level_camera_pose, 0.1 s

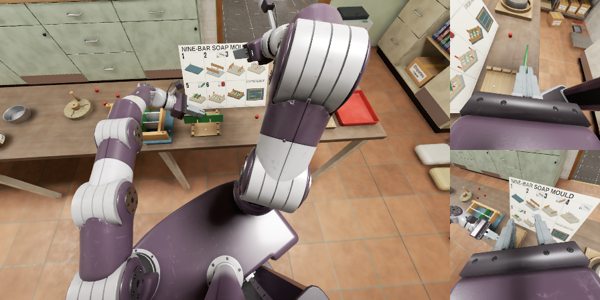R 58 379 568, -51 57 64, 78 0 62, 40. L -103 614 502, 83 55 5, 7 -1 -100, 3. Base. Camera 770, 0 88 47, 100 0 0
R515595392449557564578500562040 L474653375583555505507499400003 B500500500

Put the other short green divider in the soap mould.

L473653375583555507509500400000
